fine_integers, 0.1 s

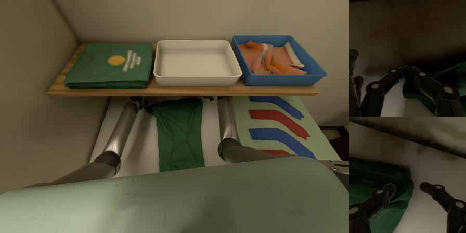R 690 -277 810, 45 11 -89, 28 -96 2, 36, tips 0 -27 145, 23 103 129, 0 26 146, -23 101 130. L 692 154 779, 48 -1 -88, -21 -97 -11, 0, tips 0 7 144, 23 -78 145, 0 -4 148, -23 -78 146. Base. Head -6 59. Camera 123 -8 1512, 51 -6 -86, -11 -99 0
69012,-27703,81017,-29763,-4351,-7338,3564,0,-2733,14491,2303,10284,12872,0,2601,14649,-2303,10143,13030,69182,15406,77907,-29762,3621,-7543,0,0,732,14391,2303,-7780,14530,0,-382,14829,-2303,-7754,14553,0,0,0,-1098,10255

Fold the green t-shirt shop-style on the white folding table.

68824,-27595,80203,-29720,-4170,-7332,3585,0,-2748,14485,2303,10292,12862,0,2612,14643,-2303,10294,12885,69175,15415,77905,-29763,3620,-7543,48,0,-629,13744,2303,-7738,14469,0,2348,13184,-2303,-7673,14552,17,-6,0,-1098,10255
